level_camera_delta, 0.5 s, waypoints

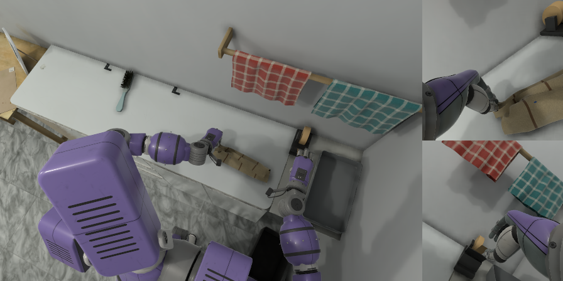R 256 1018 311, 25 77 58, 31 -64 71, 26, tips 15 26 124, 21 67 125, 4 67 125, -13 68 122. L -64 1122 422, 4 99 10, -40 11 -91, 0, tips 14 -38 125, 20 -50 125, 3 -48 125, -13 -47 121. Base. Camera 1965, -8 93 36, 100 8 0

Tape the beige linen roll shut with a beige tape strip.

R500500500500500500501t500500500 L505501510493500504500t503480493i500509496m501504498r500500500 B500500500
